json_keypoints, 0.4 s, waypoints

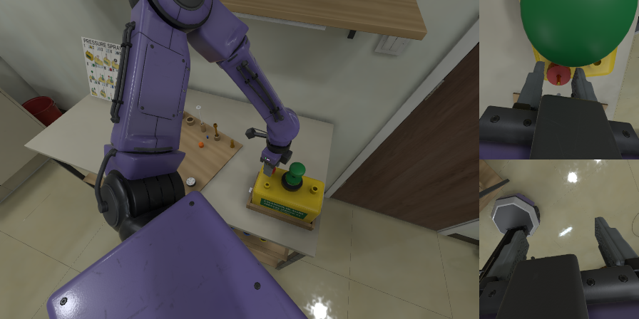R 416 -569 465, 0 0 -100, 0 -100 0, 94. L 414 240 177, 0 0 -100, -99 -17 0, 40. Base. Head 48 56. Camera 98 52 746, 37 42 -83, 74 -67 0
{"right": {"points": [416.3, -568.8, 585.0, 416.3, -511.9, 464.9, 416.4, -625.9, 465.0]}, "left": {"points": [413.7, 240.3, 297.4, 384.4, 235.4, 177.4, 443.5, 245.6, 177.5]}, "base": [0.0, 0.0, 0.000], "head": [0.839, 0.977]}

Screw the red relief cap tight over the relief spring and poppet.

{"right": {"points": [416.2, -568.6, 584.9, 416.2, -511.7, 464.8, 416.3, -625.7, 464.9]}, "left": {"points": [414.0, 240.6, 297.8, 402.2, 213.4, 177.7, 425.8, 268.5, 177.9]}}
